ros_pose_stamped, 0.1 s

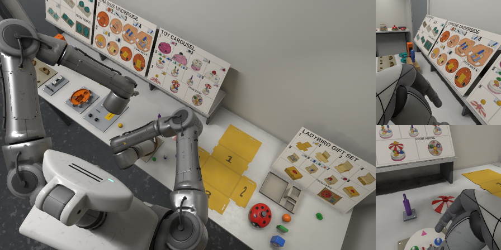R 472 111 906, 46 37 -81, 62 -78 -1, 15, tips 15 29 134, 16 73 136, 7 47 80, -11 43 71. L 603 201 1142, 55 -26 -79, -43 -90 0, 16, tips 15 -28 134, 16 -73 136, 7 -47 80, -11 -44 71. Base. Camera 54 -218 2015, 46 12 -88, 33 -94 4
right_pose: {position: {x: 0.4718, y: 0.1114, z: 0.9059}, orientation: {x: -0.898, y: -0.312, z: -0.291, w: 0.106}}
right_gripper: {position: 0.0150}
right_thumb: {thumb_x: 0.0150, thumb_y: 0.0289, thumb_z: 0.1345}
right_index: {index_x: 0.0163, index_y: 0.0730, index_z: 0.1358}
right_middle: {middle_x: 0.0069, middle_y: 0.0471, middle_z: 0.0802}
right_ring: {ring_x: -0.0106, ring_y: 0.0433, ring_z: 0.0711}
left_pose: {position: {x: 0.6026, y: 0.2009, z: 1.1423}, orientation: {x: 0.923, y: -0.210, z: 0.316, w: 0.070}}
left_gripper: {position: 0.0159}
left_thumb: {thumb_x: 0.0148, thumb_y: -0.0279, thumb_z: 0.1344}
left_index: {index_x: 0.0165, index_y: -0.0728, index_z: 0.1356}
left_middle: {middle_x: 0.0067, middle_y: -0.0473, middle_z: 0.0802}
left_ring: {ring_x: -0.0106, ring_y: -0.0435, ring_z: 0.0712}
base: {forward: 0.0000, left: 0.0000, turn_left: 0.000}

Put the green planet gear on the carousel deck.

right_pose: {position: {x: 0.4716, y: 0.1007, z: 0.9077}, orientation: {x: -0.902, y: -0.302, z: -0.292, w: 0.102}}
right_gripper: {position: 0.0148}
right_thumb: {thumb_x: 0.0148, thumb_y: 0.0290, thumb_z: 0.1345}
right_index: {index_x: 0.0161, index_y: 0.0725, index_z: 0.1358}
right_middle: {middle_x: 0.0068, middle_y: 0.0472, middle_z: 0.0801}
right_ring: {ring_x: -0.0106, ring_y: 0.0433, ring_z: 0.0712}
left_pose: {position: {x: 0.6028, y: 0.2011, z: 1.1422}, orientation: {x: 0.923, y: -0.210, z: 0.316, w: 0.070}}
left_gripper: {position: 0.0161}
left_thumb: {thumb_x: 0.0148, thumb_y: -0.0275, thumb_z: 0.1344}
left_index: {index_x: 0.0163, index_y: -0.0726, index_z: 0.1356}
left_middle: {middle_x: 0.0066, middle_y: -0.0467, middle_z: 0.0798}
left_ring: {ring_x: -0.0106, ring_y: -0.0435, ring_z: 0.0714}
